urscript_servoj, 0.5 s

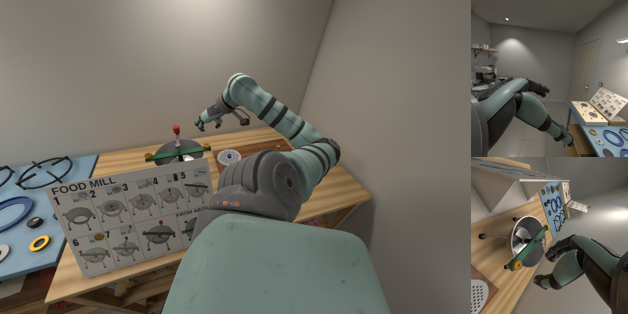R joints -47 50 69 125 109 -86 -23, 192 -585 280, 18 -46 -87, 91 42 -4, 39, tips 13 14 104, 17 65 105, 3 66 106. L joints 29 123 18 133 -122 70 -71, 388 249 586, 70 -47 -54, -67 -69 -27, 81, tips 13 10 103, 18 -89 104, 3 -89 105. Torso joints 355. Base. Head -80 43. Camera 19 -83 631, 11 -72 -69, -98 -17 3
servoj([-0.8239, 0.8776, 1.2013, 2.1730, 1.9013, -1.4994, -0.4078]) # right
rq_move(130) # right
set_thumb([0.013, 0.014, 0.104]) # right
set_index([0.017, 0.065, 0.105]) # right
set_middle([0.003, 0.066, 0.106]) # right
servoj([0.4986, 2.1387, 0.3110, 2.3262, -2.1294, 1.2138, -1.2459]) # left
rq_move(0) # left
set_thumb([0.013, 0.010, 0.103]) # left
set_index([0.018, -0.089, 0.104]) # left
set_middle([0.003, -0.089, 0.105]) # left
set_torso([0.355])
set_base([0.000, 0.000, 0.0000])
set_head([-1.3969, 0.7544])

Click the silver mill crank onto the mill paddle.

servoj([-0.8393, 0.6682, 1.3177, 2.2685, 1.8676, -1.5206, -0.6148]) # right
set_thumb([0.013, 0.013, 0.104]) # right
servoj([0.4957, 2.1423, 0.3135, 2.3239, -2.1267, 1.2110, -1.2449]) # left
